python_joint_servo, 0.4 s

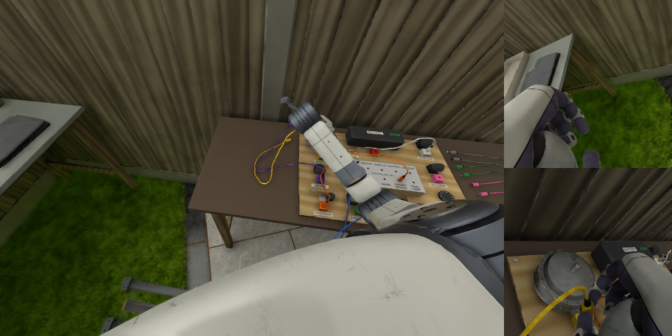R joints 16 33 -10 105 -9 -105 81, 516 -444 932, 11 -10 -99, 23 -97 13, 1, tips 19 35 107, 18 58 108, 6 45 63, -10 42 56, -22 41 51. L joints -19 63 51 125 73 -92 12, 390 469 1136, 0 0 -100, -100 1 0, 10, tips 17 -29 107, 18 -65 108, 6 -43 74, -10 -40 66, -21 -40 59. Torso joints 774. Base. Head -22 55. Camera 117 -27 1475, 53 -22 -82, -38 -93 0
right.servo_j([0.273, 0.583, -0.181, 1.839, -0.151, -1.840, 1.406])
right.gripper.move(0.001)
right.move_thumb(0.019, 0.035, 0.107)
right.move_index(0.018, 0.058, 0.108)
right.move_middle(0.006, 0.045, 0.063)
right.move_ring(-0.010, 0.042, 0.056)
right.move_little(-0.022, 0.041, 0.051)
left.servo_j([-0.326, 1.091, 0.888, 2.178, 1.279, -1.604, 0.209])
left.gripper.move(0.010)
left.move_thumb(0.017, -0.029, 0.107)
left.move_index(0.018, -0.065, 0.108)
left.move_middle(0.006, -0.043, 0.074)
left.move_ring(-0.010, -0.040, 0.066)
left.move_little(-0.021, -0.040, 0.059)
torso.move(0.774)
base.move(0.000, 0.000, 0.000)
head.move(-0.387, 0.959)

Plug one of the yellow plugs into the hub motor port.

right.servo_j([0.028, 0.568, 0.018, 1.965, -0.155, -1.613, 1.618])
right.gripper.move(0.000)
right.move_thumb(0.022, 0.062, 0.085)
right.move_index(0.025, 0.032, 0.086)
right.move_middle(0.006, 0.044, 0.064)
right.move_ring(-0.011, 0.042, 0.056)
right.move_little(-0.021, 0.041, 0.051)
left.move_index(0.017, -0.064, 0.108)
